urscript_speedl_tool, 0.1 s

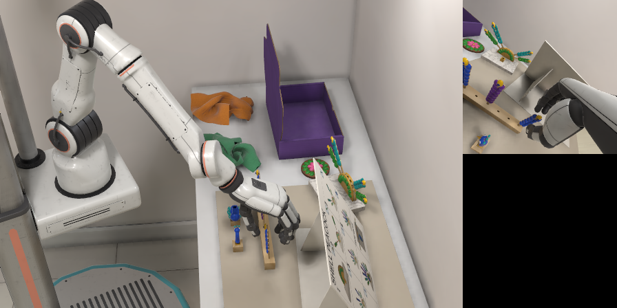R 53 1294 1237, 5 99 -9, 100 -5 7, 40, tips 30 37 177, 30 94 178, 6 102 178, -17 103 172, -39 106 155. Base. Camera 1440, -2 64 77, 100 3 0

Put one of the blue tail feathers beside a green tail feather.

speedl(in_tool([0.000, 0.000, 0.000, 0.00, 0.00, 0.00]), a=5)
rq_move(211)
set_thumb([-0.004, 0.075, 0.000])
set_index([0.000, -0.050, -0.005])
set_middle([0.000, 0.000, 0.000])
set_ring([0.000, 0.000, 0.000])
set_little([0.000, 0.000, 0.000])
set_base([0.000, 0.000, 0.00])
